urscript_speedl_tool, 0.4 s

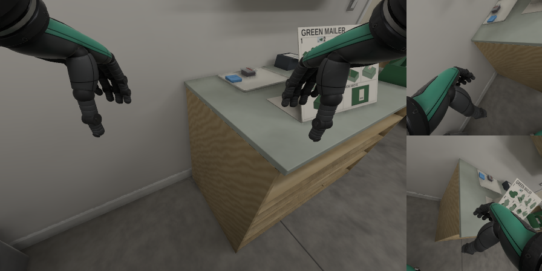R 168 141 224, 0 100 0, 2 0 100, 83, tips 15 -2 125, 21 96 125, 4 96 126, -12 97 121, -28 97 106. L -156 138 230, 0 100 0, 0 0 -100, 83, tips 15 2 125, 21 -96 126, 4 -96 125, -13 -97 121, -27 -93 108. Base. Head 0 24. Camera 1176, 0 65 76, 100 0 0

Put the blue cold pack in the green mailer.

speedl(in_tool([0.000, 0.000, 0.000, 0.00, 0.00, 0.00]), a=5) # right
rq_move(33) # right
set_thumb([0.000, 0.000, 0.000]) # right
set_index([0.000, 0.000, 0.000]) # right
set_middle([0.000, 0.000, 0.000]) # right
set_ring([0.000, 0.000, 0.000]) # right
set_little([0.000, 0.000, 0.000]) # right
speedl(in_tool([0.001, 0.000, 0.000, 0.00, 0.00, 0.00]), a=5) # left
rq_move(34) # left
set_thumb([0.000, 0.000, 0.000]) # left
set_index([0.000, 0.000, 0.000]) # left
set_middle([0.000, 0.000, 0.000]) # left
set_ring([0.000, 0.000, 0.000]) # left
set_little([0.000, 0.000, 0.000]) # left
set_base([0.030, 0.022, -0.015])
set_head([0.00, 0.00])
